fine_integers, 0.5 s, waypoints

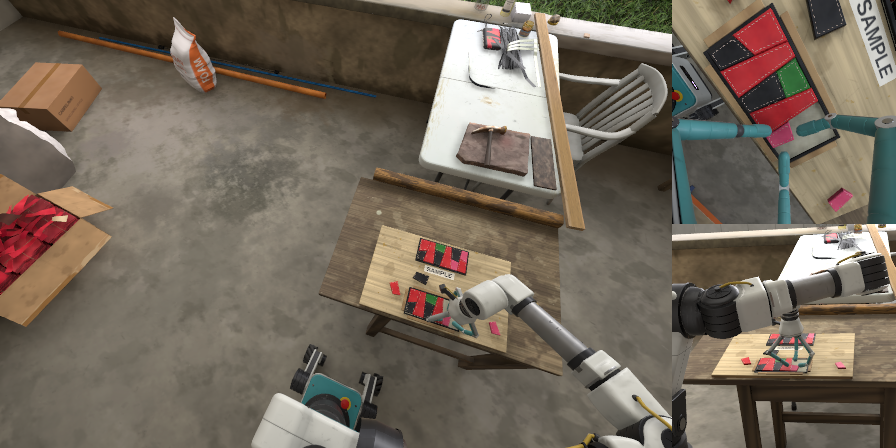R 477 -262 9, 1 0 -100, 55 -83 0, 37, tips 0 -25 167, 21 12 167, -22 13 167. Base. Camera 183 16 1024, 43 18 -89, 39 -92 -1
47693,-26163,890,30065,9089,149,3699,0,-2472,16684,2142,1234,16716,-2181,1271,16732,0,0,0

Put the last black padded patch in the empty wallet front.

51491,-22368,2293,31411,-325,113,4740,0,-3025,16787,2630,1490,16708,-2581,1498,16714,11,-16,4
